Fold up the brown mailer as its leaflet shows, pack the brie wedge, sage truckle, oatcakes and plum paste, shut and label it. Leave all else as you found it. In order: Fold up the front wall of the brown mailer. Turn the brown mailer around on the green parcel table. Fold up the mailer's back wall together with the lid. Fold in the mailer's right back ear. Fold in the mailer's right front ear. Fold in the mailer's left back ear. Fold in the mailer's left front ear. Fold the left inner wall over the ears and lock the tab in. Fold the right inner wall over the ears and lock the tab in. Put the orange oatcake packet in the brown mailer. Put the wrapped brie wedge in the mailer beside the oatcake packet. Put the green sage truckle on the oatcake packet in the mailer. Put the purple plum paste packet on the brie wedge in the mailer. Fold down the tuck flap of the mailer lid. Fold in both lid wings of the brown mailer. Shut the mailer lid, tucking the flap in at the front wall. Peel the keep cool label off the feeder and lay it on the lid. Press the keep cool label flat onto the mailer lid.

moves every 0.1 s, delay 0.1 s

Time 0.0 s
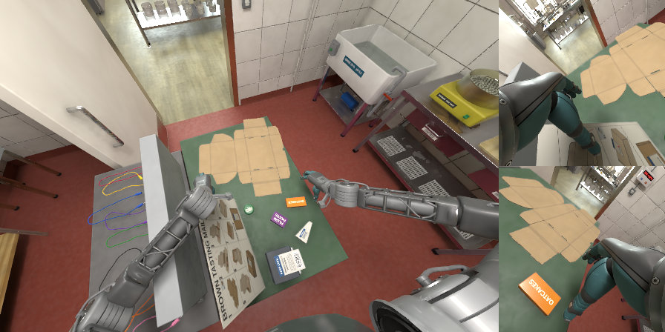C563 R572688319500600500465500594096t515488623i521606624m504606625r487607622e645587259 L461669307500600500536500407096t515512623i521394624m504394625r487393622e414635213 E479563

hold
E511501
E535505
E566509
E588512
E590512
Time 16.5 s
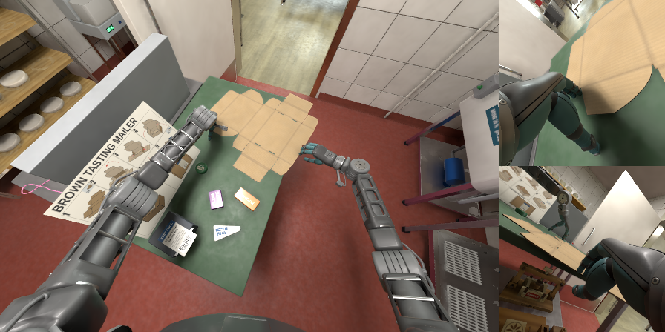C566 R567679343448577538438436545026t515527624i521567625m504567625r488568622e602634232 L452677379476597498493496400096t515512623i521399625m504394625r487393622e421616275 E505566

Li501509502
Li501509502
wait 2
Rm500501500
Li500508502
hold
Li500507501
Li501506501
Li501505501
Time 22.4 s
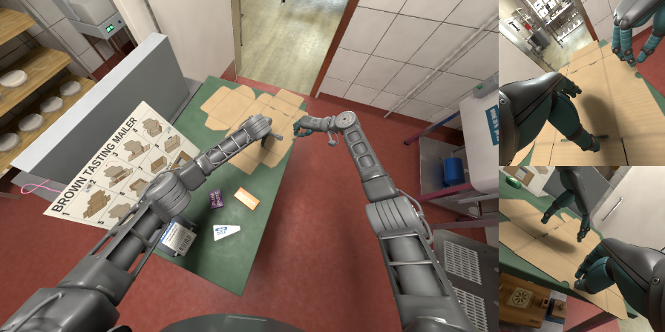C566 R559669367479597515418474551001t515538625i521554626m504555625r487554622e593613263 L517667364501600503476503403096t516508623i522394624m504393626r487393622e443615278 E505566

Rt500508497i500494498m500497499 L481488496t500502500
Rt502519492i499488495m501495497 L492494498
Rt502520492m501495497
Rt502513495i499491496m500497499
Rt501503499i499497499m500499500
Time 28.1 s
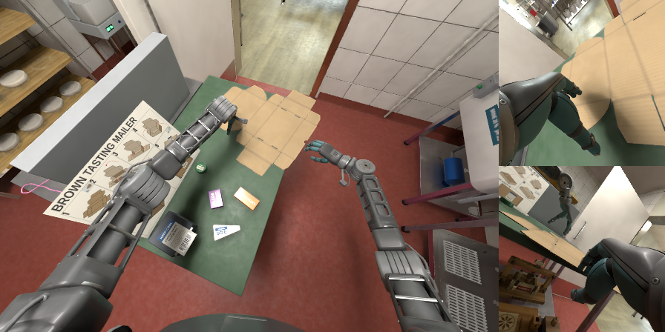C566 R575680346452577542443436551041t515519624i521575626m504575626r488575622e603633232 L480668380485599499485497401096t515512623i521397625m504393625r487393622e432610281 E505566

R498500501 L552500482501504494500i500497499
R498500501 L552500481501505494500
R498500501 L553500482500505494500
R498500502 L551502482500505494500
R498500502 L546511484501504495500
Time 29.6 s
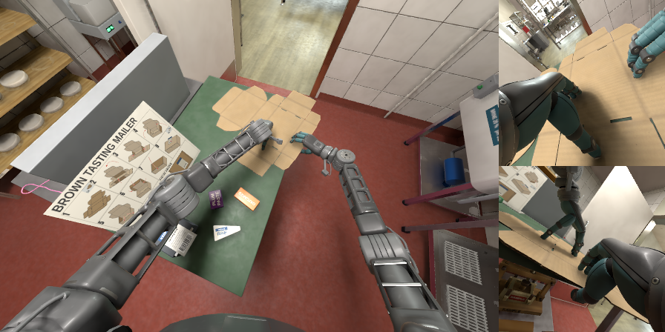C566 R559680358452577542443436551041t515519624i521575626m504575626r488575622e594632242 L521677367501600504473504404096t515515622i521395625m504396625r487393622e451615277 E505566

Lm500494500
Lt500494502
Lt500493502m500493500
Lm500494500
R501496499500499500500t500505501i500494500m500494500r500495500 Lt501492502
R503486499
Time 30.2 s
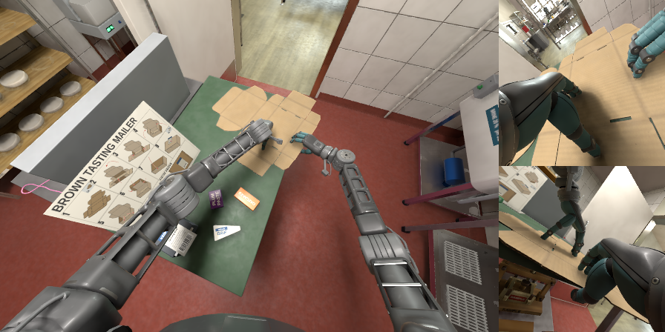C566 R559680357452577542443436551041t515519624i521574626m504574626r488575622e594632242 L521677367501600503473504404096t515514622i521395625m504392625r487393622e451615277 E505566

R504475500500499500500t500501500i500494500m500494500r500495500 L498508499m500498500
R499470502t500506499i500498499m500500499r500495500 Lt501492503
R493470506t501514497i499495498m500499499 Lt501491503m500500501
R486473510t502524494i499491497m500497498 Lm501500501
R482476513501499501500t502528491i499488496m500495498 Lm501501501
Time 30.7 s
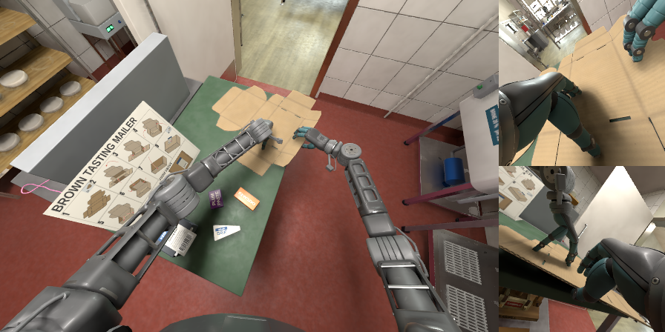C566 R558668359452577542442436551029t515523624i521565624m504568625r488567622e598631241 L521677367501600503473503404096t514514622i521395625m503391625r487393622e451615277 E505566

R477480515504499504500t502524493i500493498 L497509499500500500500
R475487517506500506500t502518495i500495500m500496500r500496500 Lt502490503m502502501
R473494517506500508500t500490503i501511504m500503502r500501500
R474500515506500507500t500485504 Lm502504500
R479504513506500506500t500486503i501510502r500503500 Lm502506501
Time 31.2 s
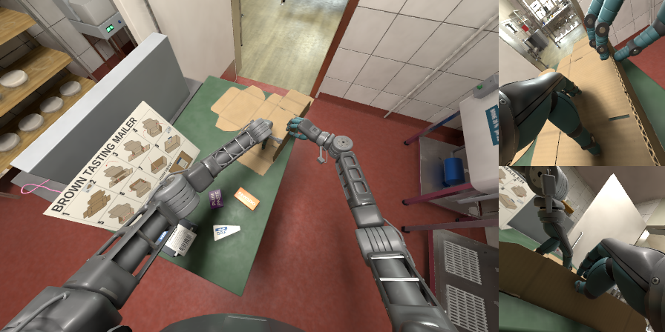C566 R547661366445569547448428545017t515532623i521562624m504565624r488565622e591630247 L521677367501600503473503404096t515512623i521395625m503389625r487393622e451615277 E505566

R486509508504500504500t500491502i500503501 Lm502506501
Lt501491502m502506501
R501504497499500499500i500499500 Lm501507501
R513501489496500496500e520501489 Lm501507501
R522502484492499491500t500498500e533496486 Lm501507502
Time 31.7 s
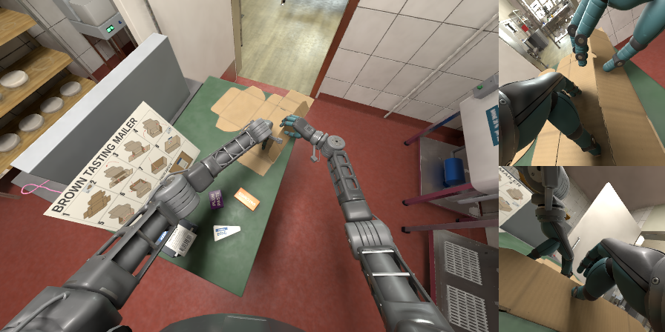C566 R543661369443566549450425542030t515523625i521567626m504567625r488567622e584630251 L521677367501600503473503404096t516513623i521395625m505391624r487393622e452615277 E505566

R525506484487497486500t500499500 Lt500490503m500508502
R522510489483494481500t500504499i500494499m500496500r500494500
R519513498480492479500 Lt501492502
R516513503480491479500t500504499i500494500m500495500r500494500 Lm501508502
R511510505483492483500i500496500m500495500r500494500
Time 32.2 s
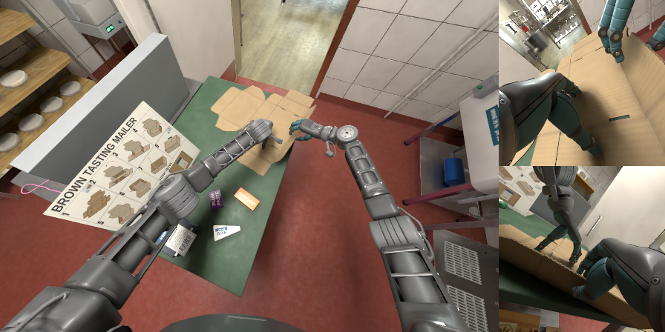C566 R555666364462590524428455553023t515525625i521562625m504564625r488562622e598622252 L521677367501600503473503404096t515513623i521395625m504393625r487393622e451615277 E505566

R506507504489494488500i500496500m500495500r500494500 L495501497t501492502
R503504501494497493500i500495500m500495500r500494500 L491485498t500493501e485497504
Ri500496500m500495500r500494500 L483470498t499495501m500506501e473496506
Ri500495500m500495500r500499499 L472464498t499502499m499498499
Ri500495500m500495500r500500499 L466471496t499505500m499494499
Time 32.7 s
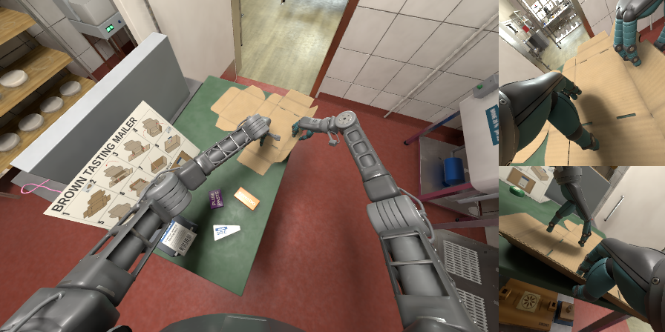C566 R558669364475597508419475552015t515526624i521556625m504556625r487554622e593612263 L517669366501600503473503404094t515507624i521395625m505400627r487393622e446615278 E505566

Ri500495500m500495500 L469481494t500505500m499494499
Rt501508499i499497498m500499499 L480487496
Rt502519496i499493496m500498498r500498499 L490494498t500501500
Rt503528490i499488493m500495496r501497499
Rt503526489i499485492m500494496r501497499
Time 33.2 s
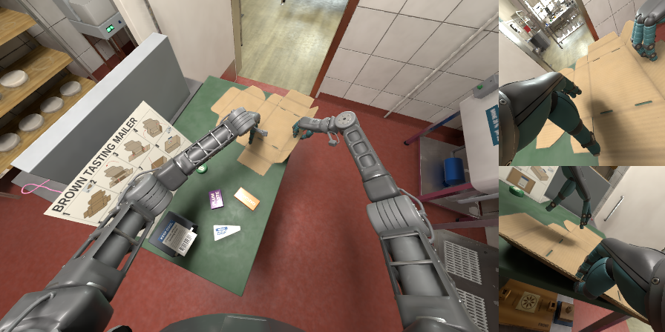C566 R558669364475596509419474552001t516535623i521551624m504552624r487554621e594612263 L505662364501600503474503404096t515512623i521395625m504394626r487393622e432616278 E505566

Rt502523490i498483492m501490496
Ri498482492m501490496
Rr500499500
Rt502523490
L500500499500501500500
R497502494500503500500 L498499499502507501500
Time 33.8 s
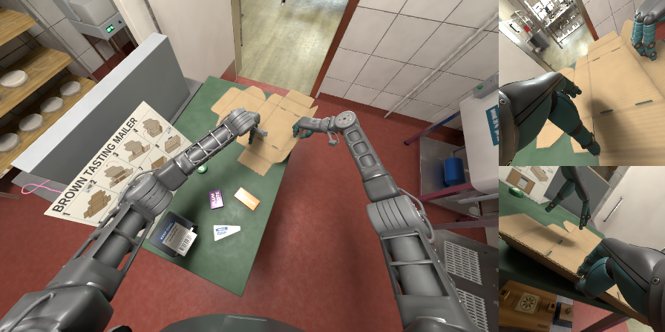C566 R557669365475596509419474552000t516537623i521550625m504551625r488551620e594612263 L505662364501600503473503404096t515512623i521395625m504394626r487393622e432616277 E505566

R492502488500508500500 L496498498505514502500
R485502478499513499500 L494498496507519503500
R478502471499516499500 L492498495507520503500
R472502468500518500500t503524489r500498499 L492497496507519503500
R471502469500519501500 L493496496506519502500
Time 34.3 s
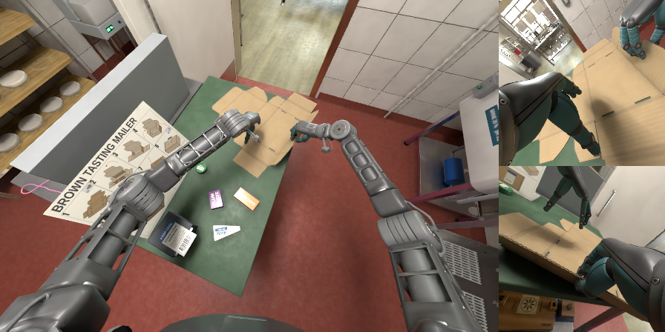C566 R553668358478597513428475564000t515536623i521549624m504551625r488551621e603617252 L503661364499599511451509413096t515512623i521395625m504394626r487393622e424616276 E505566

R470502469500519501500 L493497496506519502500e480493500
R469502470500519501500 L492497497507520502500
R468501472500520501500 L492496497507520503500
R468501474500521501500 L492497496506519503500
R468501476500521500500m501490495 L492497497506519502500
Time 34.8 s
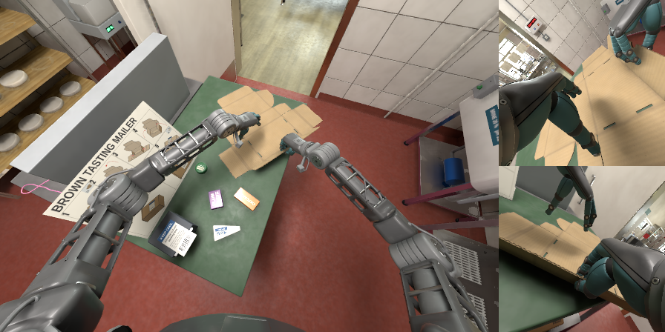C566 R539668344483596520453474584000t515536623i521549624m504551625r488552621e609623239 L500659363500597523424515437096t515512623i521395625m504394626r487393622e415613276 E505566

R469500478500521500500e470530484 L492497497507520502500
R469500480500521500500 L492496497507520503500
R470500481500521500500 L493497496507519503500
R470500483500521500500 L493497497507519502500
R470500484500521500500 L492497497507520502500
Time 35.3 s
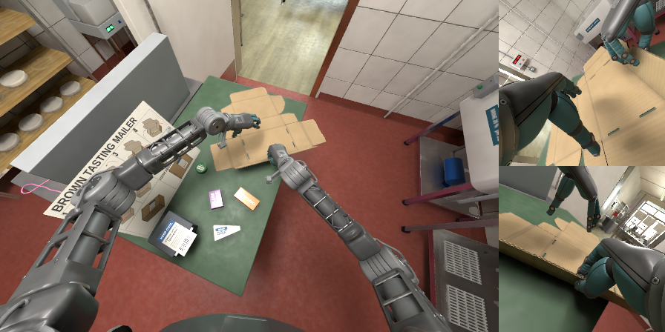C566 R524668333490596525486474596000t515536623i521548624m504551625r488552621e594638231 L496657361505594533407517468096t515512623i521395625m504394626r487393622e408609276 E505566

R471500485500521500500 L492496498507520503500
R472500487500521500500e461509502 L492496498507520503500
R473500488500521500500e466503510 L493497497507519503500
R473500490500520500500e464501511 L493498498507519503500
R473500491500520500500t505524490i498486493m501490494r500496498e458501506 L492497498507520503500
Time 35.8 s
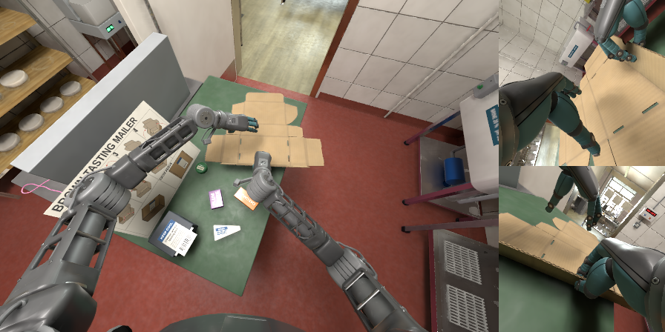C566 R510668326500596527521474594000t515536623i521548624m504551625r488552621e574645231 L493655360514590541401514504096t515512623i521395625m504394626r487393622e406608275 E505566

R474500492500520500500e456499505 L492496498506520503500
R476501493500521500500e461494512 L492497497506520503500
R477501494500520500500e468489520 L493497498507519502500
R482502495500517500500e476487521 L494498498506516502500
R486502496500513500500e483489518 L495498499504512502500
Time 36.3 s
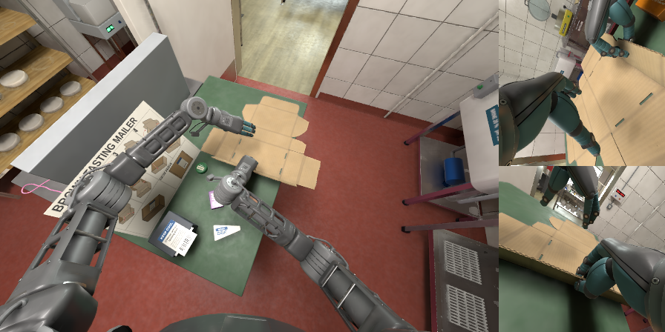C566 R498669322509596525552474581000t515535623i522547624m504551625r487553621e554643236 L489653359525586544408507539096t515512623i521395625m504394626r487393622e407607276 E505566

R493502498e491493511 L498499499502506501500
R497502500499503501500m501489493r501494497 L499500500
hold
L499500500500500500500
hold
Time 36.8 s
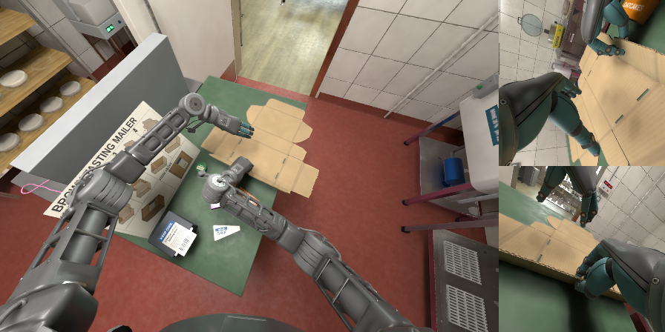C566 R494669321512596524561473574000t514535623i522546624m502552625r487553621e549640241 L488653359529585545413504549096t515512623i521395625m504394626r487393622e408607277 E505566

R500501499
R500500499499503500500
R501499500499506500500e496496506
R502499501500510500500t506526489m503488493e495492512 L500500499500499500500
R504500502500513500500e494490514
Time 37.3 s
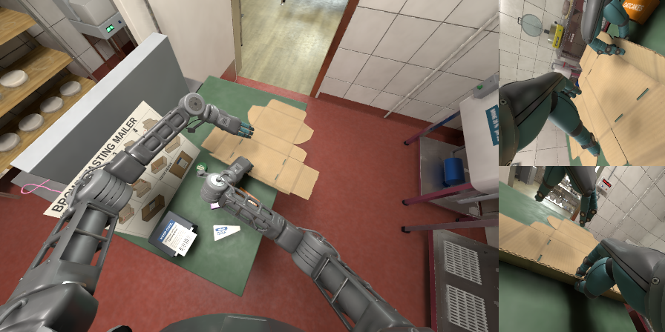C566 R494668321513596524564474573000t514535623i522546624m502551625r487553621e549639242 L488652359529585545413504549096t515512623i521395625m504394626r487393622e408607277 E505566

R504501501500513501500e492491511 L500501499500499500500
R503503501499510501500e494493508
Rt507526489i497490494
hold
R502503499500502500500 L501500500
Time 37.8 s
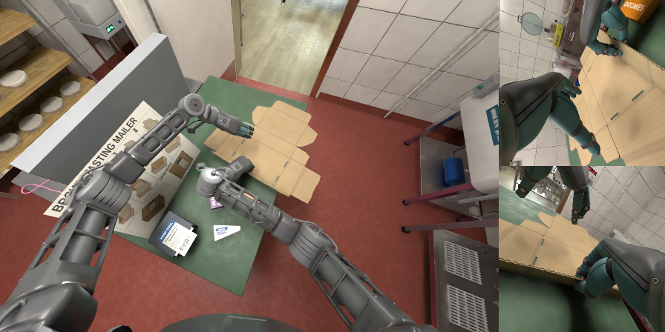C566 R495668322516596521575474561000t514534623i523544623m504551625r487555621e546635247 L488652359528585545412504548096t515512623i521395625m504394626r487393622e408607276 E505566

hold
hold
Rt507522492i495491495m501490494r501493497
Rt503509498i497496498m501496498r500497499
Rt500499500i501501500m500501500r500501500
Rt500497500i503503500m500503500r500503500
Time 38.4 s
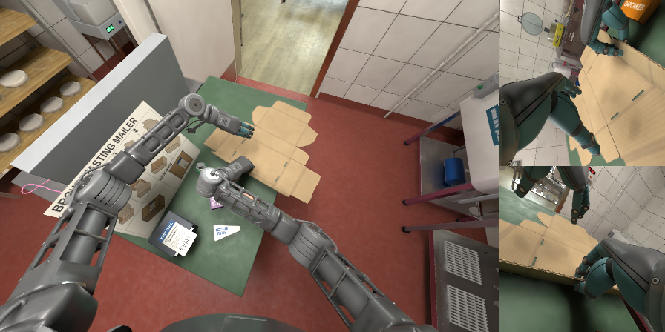C566 R495668321516596521575474561000t514533624i523544622m504551625r487555621e546635247 L488652359528585545412504548096t515512623i521395625m504394626r487393622e408607277 E505566

Rt500496499i503506500m499506500r500504500
R501501500500500500500t501486500i504519502m500518500r499515500
Rt501482501i500526503m500521501r500517500
Rt501489501i498522503
Rt501497500i495514501m500509500r501509500
